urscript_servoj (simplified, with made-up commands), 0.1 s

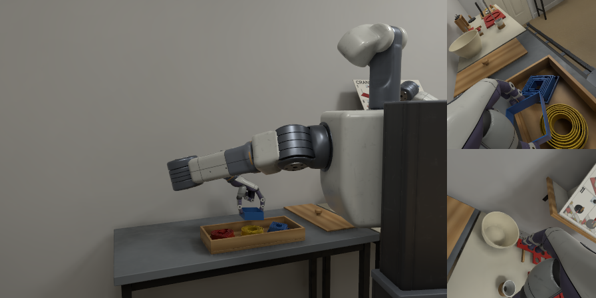R joints 76 54 -44 109 -115 99 -139, 556 -285 1142, 0 0 -100, 100 0 0, 96, tips 15 -12 123, 21 106 124, 4 106 125, -13 107 122, -28 104 102. L joints 61 59 -65 87 112 -75 -55, 505 276 900, -20 -4 -98, -20 98 0, 65, tips 15 -7 124, 23 -87 125, 6 -87 125, -10 -42 56, -22 -41 51. Torso joints 687. Base. Camera -766 445 1281, 99 -5 -11, -6 -100 -3
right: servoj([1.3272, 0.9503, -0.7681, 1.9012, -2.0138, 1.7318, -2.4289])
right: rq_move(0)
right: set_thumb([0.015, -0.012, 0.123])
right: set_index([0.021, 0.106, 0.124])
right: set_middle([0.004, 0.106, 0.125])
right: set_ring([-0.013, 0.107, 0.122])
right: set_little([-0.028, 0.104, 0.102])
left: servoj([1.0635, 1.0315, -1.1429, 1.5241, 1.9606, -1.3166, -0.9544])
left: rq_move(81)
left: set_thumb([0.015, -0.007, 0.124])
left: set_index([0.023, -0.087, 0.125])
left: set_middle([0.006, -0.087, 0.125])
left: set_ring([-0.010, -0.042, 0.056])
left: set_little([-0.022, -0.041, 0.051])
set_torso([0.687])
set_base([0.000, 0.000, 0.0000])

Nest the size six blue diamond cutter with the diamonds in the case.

right: servoj([1.3262, 0.9515, -0.7671, 1.9020, -2.0129, 1.7309, -2.4287])
left: servoj([1.0940, 0.8641, -1.1709, 1.5186, 1.9317, -1.4718, -1.0989])
left: rq_move(120)
left: set_thumb([0.016, -0.017, 0.124])
left: set_index([0.024, -0.082, 0.125])
left: set_middle([0.006, -0.083, 0.125])
left: set_ring([-0.010, -0.042, 0.057])
left: set_little([-0.021, -0.041, 0.051])
